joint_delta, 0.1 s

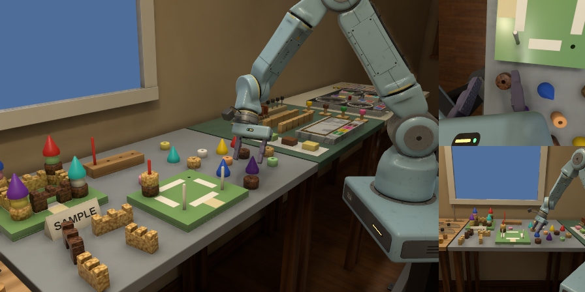R joints 18 28 4 120 40 45 45, 518 -23 95, 22 48 -85, 90 -43 -1, 55. Torso joints 508. Camera 609 892 439, -4 -94 -33, -100 4 1

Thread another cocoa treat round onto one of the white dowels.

R515506494519496487474500
